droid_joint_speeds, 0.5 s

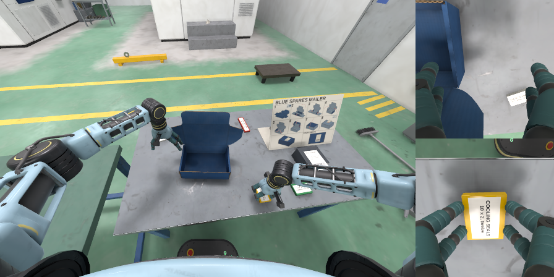R joints 66 63 -110 113 61 -58 -38, 351 -262 37, 0 0 -100, -13 99 0, 49, tips 19 -33 131, 19 33 131, -19 33 131, -19 -32 131. L joints 68 36 -77 78 73 -85 -51, 543 200 160, 0 0 -100, 3 100 0, 112, tips 19 66 131, 19 -66 131, -19 -66 131, -19 67 131. Torso joints 810. Base. Head 0 50. Camera 131 -1 705, 64 0 -77, 0 -100 0

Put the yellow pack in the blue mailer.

[0.26, -0.66, 0.24, -0.39, 0.41, -0.38, 0.22, 0.69, 0.000, 0.000, 0.000, 0.000, 0.000, 0.000, 0.000, 0.000, 0.000, 0.000, 0.000, 0.000, 0.00, 0.00, 0.00, 0.00, 0.00, 0.00, 0.00, 0.00, 0.000, 0.000, 0.000, 0.000, 0.000, 0.000, 0.000, 0.000, 0.000, 0.000, 0.000, 0.000, 0.000, 0.000, 0.000, 0.000, 0.00, 0.00]
